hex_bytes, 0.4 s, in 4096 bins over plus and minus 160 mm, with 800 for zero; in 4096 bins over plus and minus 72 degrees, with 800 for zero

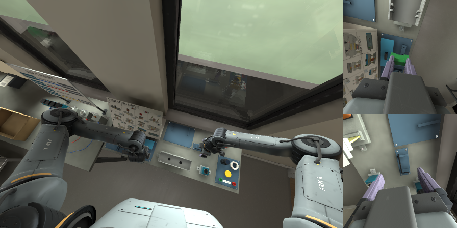R 222 841 65, 0 100 0, 29 0 96, 94. L -172 783 29, -5 100 5, -28 4 -96, 31. Base. Head 8 69. Camera 967, 0 93 36, 100 0 0

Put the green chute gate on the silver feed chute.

8017FF80580080080000BBB77935C581D7C37EDFFF800800800800800
